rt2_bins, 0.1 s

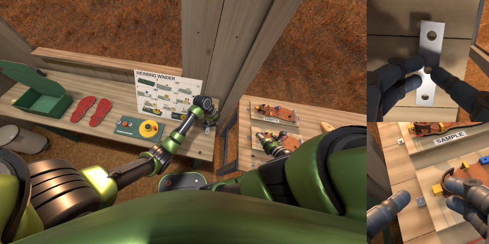R 321 -479 941, 65 -41 -64, -53 -85 0, 37, tips 0 -28 146, 12 26 147, -12 27 146. L 450 -194 849, 0 -1 -100, -33 -94 1, 8, tips 0 11 145, 12 -13 147, -12 -13 147. Base. Head -4 62. Camera 97 -6 1584, 47 -3 -88, -7 -100 0

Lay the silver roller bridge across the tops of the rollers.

0 128 128 128 128 128 128 179 128 128 128 128 128 128 128 128 128 127 142 136 128 128 139 255 128 128 128 128 128 128 128 128 128 128 128 128 128 128
